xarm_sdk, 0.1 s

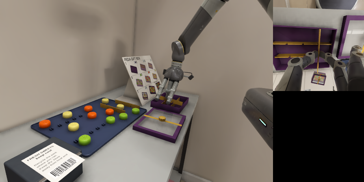R 422 -378 882, 8 10 -99, 17 98 11, 0, tips 0 -12 176, 30 111 168, 0 10 178, -30 111 167. Base. Camera 328 464 1156, 32 -90 -29, -94 -35 6
arm.set_servo_cartesian([421.8, -378.0, 882.2, 173.4, 3.3, 169.9])
arm.set_gripper_position(0)
arm.move_thumb(0.0, -11.9, 176.2)
arm.move_index(30.3, 111.4, 167.8)
arm.move_middle(0.0, 9.9, 178.4)
arm.move_ring(-30.3, 111.5, 167.1)
base.move(0.0, 0.0, 0.0)

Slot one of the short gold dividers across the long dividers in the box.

arm.set_servo_cartesian([423.4, -378.4, 875.3, 173.8, 0.7, 169.9])
arm.move_thumb(0.0, -8.1, 174.9)
arm.move_index(30.3, 116.9, 162.9)
arm.move_middle(0.0, 3.6, 176.1)
arm.move_ring(-30.3, 111.1, 167.3)
